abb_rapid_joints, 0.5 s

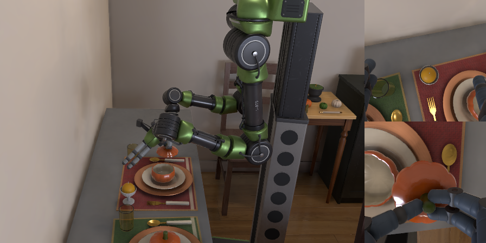R joints -19 -13 117 33 -94 100, 365 -77 879, 11 -10 -99, 22 -97 12, 3, tips 0 -10 129, 12 12 130, -12 9 130. L joints 22 -18 133 55 -100 62, 440 219 1011, 63 -11 -77, -17 -99 0, 126, tips 0 76 145, 12 -74 147, -12 -74 146. Torso joints 696. Base. Camera 147 1464 1768, 9 -89 -44, -99 -12 4
T_ROB_R: MoveAbsJ [-19.4,-13.3,116.9,32.6,-94.3,99.8], vmax, fine, tool0;
T_ROB_R: g_MoveTo 3.5;
T_ROB_R: Set_thumb [0.0,-10.2,129.3];
T_ROB_R: Set_index [11.5,11.9,130.5];
T_ROB_R: Set_middle [-11.5,8.8,130.0];
T_ROB_L: MoveAbsJ [21.8,-17.6,133.2,54.9,-100.2,61.9], vmax, fine, tool0;
T_ROB_L: g_MoveTo 126.1;
T_ROB_L: Set_thumb [0.0,75.5,145.5];
T_ROB_L: Set_index [11.5,-73.9,146.6];
T_ROB_L: Set_middle [-11.5,-73.8,146.4];
Set_torso [695.8];
Set_base [0.0,0.0,0.0];

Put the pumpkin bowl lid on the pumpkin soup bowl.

T_ROB_R: MoveAbsJ [-33.8,-5.4,108.6,32.3,-91.5,103.0], vmax, fine, tool0;
T_ROB_R: g_MoveTo 0.0;
T_ROB_R: Set_thumb [0.0,-4.4,126.2];
T_ROB_R: Set_index [11.5,5.6,127.2];
T_ROB_R: Set_middle [-11.5,5.7,128.3];
T_ROB_L: Set_thumb [0.0,75.4,145.5];
T_ROB_L: Set_index [11.5,-73.6,146.7];
T_ROB_L: Set_middle [-11.5,-73.5,146.6];
Set_base [0.1,0.2,0.0];
